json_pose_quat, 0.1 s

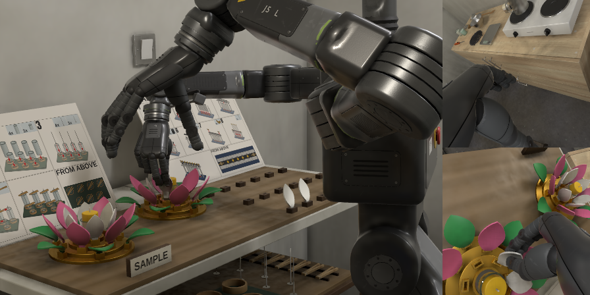R 527 -207 102, 3 -25 -97, -17 95 -25, 0, tips 15 39 124, 24 52 126, 7 53 125, -10 43 56, -22 42 51. L 243 424 316, 0 0 -100, -87 -50 0, 96, tips 15 12 123, 21 -106 124, 4 -106 125, -13 -107 122, -28 -104 102. Base. Camera -193 1332 504, 34 -92 -19, -94 -34 -3
{"right": {"position": [0.527, -0.207, 0.102], "rotation": [0.002, -0.088, 0.988, -0.125], "gripper": 0.000, "thumb": [0.015, 0.039, 0.124], "index": [0.024, 0.052, 0.126], "middle": [0.007, 0.053, 0.125], "ring": [-0.010, 0.043, 0.056], "little": [-0.022, 0.042, 0.051]}, "left": {"position": [0.243, 0.424, 0.316], "rotation": [0.000, -0.865, 0.501, 0.000], "gripper": 0.096, "thumb": [0.015, 0.012, 0.123], "index": [0.021, -0.106, 0.124], "middle": [0.004, -0.106, 0.125], "ring": [-0.013, -0.107, 0.122], "little": [-0.028, -0.104, 0.102]}, "base": [0.000, 0.000, 0.000]}

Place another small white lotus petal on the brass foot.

{"right": {"position": [0.526, -0.209, 0.101], "thumb": [0.017, 0.051, 0.120], "index": [0.022, 0.047, 0.124], "middle": [0.006, 0.048, 0.123], "ring": [-0.010, 0.044, 0.056], "little": [-0.022, 0.042, 0.050]}}
